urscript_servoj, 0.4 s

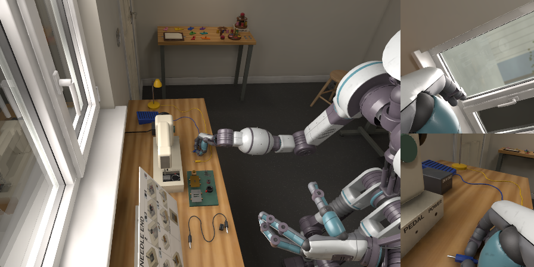R joints 23 20 2 99 -16 -76 93, 677 -490 -2, 43 3 -90, 13 -99 3, 0, tips 26 41 132, 28 68 135, 9 54 91. L joints 28 42 28 135 78 -63 99, 573 309 592, 37 -93 7, -90 -33 28, 119, tips 21 14 152, 30 -130 154, 6 -130 154. Torso joints 502. Base. Camera 858 675 1136, -13 -75 -65, -99 12 5
servoj([0.4006, 0.3552, 0.0410, 1.7270, -0.2810, -1.3190, 1.6151]) # right
rq_move(255) # right
set_thumb([0.026, 0.041, 0.132]) # right
set_index([0.028, 0.068, 0.135]) # right
set_middle([0.009, 0.054, 0.091]) # right
servoj([0.4839, 0.7365, 0.4846, 2.3483, 1.3621, -1.0918, 1.7317]) # left
rq_move(0) # left
set_thumb([0.021, 0.014, 0.152]) # left
set_index([0.030, -0.130, 0.154]) # left
set_middle([0.006, -0.130, 0.154]) # left
set_torso([0.502])
set_base([0.000, 0.000, 0.0000])

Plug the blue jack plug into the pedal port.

servoj([0.4271, 0.3423, 0.0438, 1.7510, -0.3142, -1.3936, 1.6138]) # right
set_thumb([0.025, 0.049, 0.130]) # right
set_index([0.029, 0.062, 0.131]) # right
set_middle([0.009, 0.054, 0.084]) # right
servoj([0.4834, 0.7363, 0.4867, 2.3470, 1.3645, -1.0919, 1.7298]) # left
set_thumb([0.021, 0.013, 0.152]) # left
set_base([0.000, 0.000, -0.0004])
